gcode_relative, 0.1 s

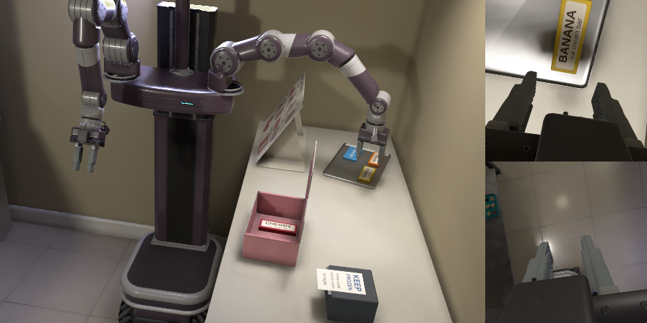R 403 -200 904, 49 -1 -87, -3 -100 0, 35. L 85 726 910, -16 6 -98, 32 95 0, 66. Base. Camera 1683 392 1667, -88 -7 -46, -11 99 8

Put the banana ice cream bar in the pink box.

T2 G91 G1 X-8.0 Y2.7 Z-11.6
